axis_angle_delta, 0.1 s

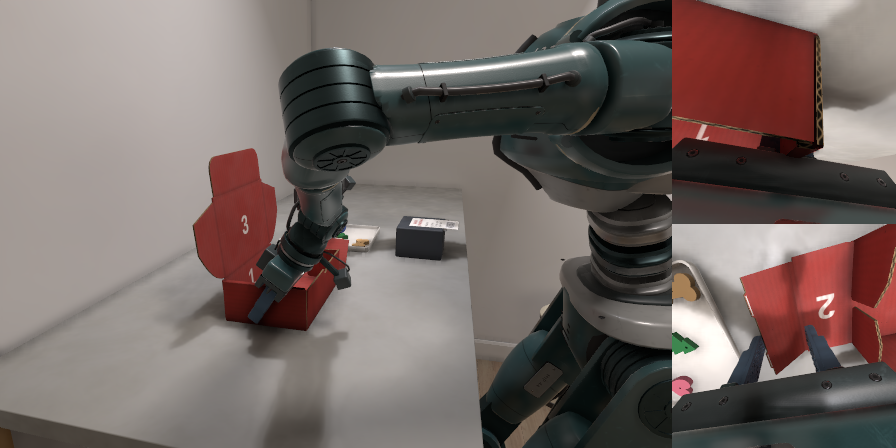R 520 -195 63, 0 0 -100, 0 100 0, 52. L 521 120 23, 55 0 -84, 0 100 0, 9. Base. Camera 223 740 362, 25 -93 -27, -97 -26 0

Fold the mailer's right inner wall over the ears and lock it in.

right position: 0.1 -0.7 0.3; rotation: 0.99 0.04 0.12 4.0; gripper: 1.2
left position: -0.2 0.3 -2.0; rotation: -0.09 -0.98 -0.17 2.0; gripper: 0.7
base: 0.0 0.0 0.0
